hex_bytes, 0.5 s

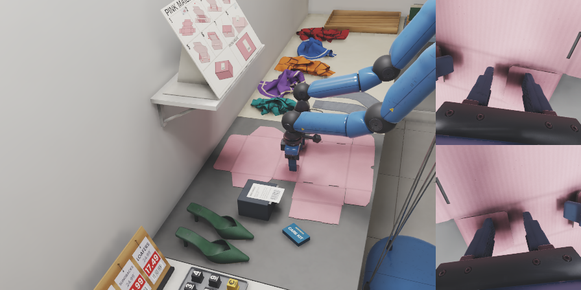R 246 1045 1518, -6 98 -20, -31 -21 -93, 48. L 204 1044 1393, 7 98 20, -31 21 -93, 49. Base. Camera 1076, -5 56 83, 100 9 0

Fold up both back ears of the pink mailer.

93C77767D82E7FE7E97CA9408806797C88047FE7BD800800800
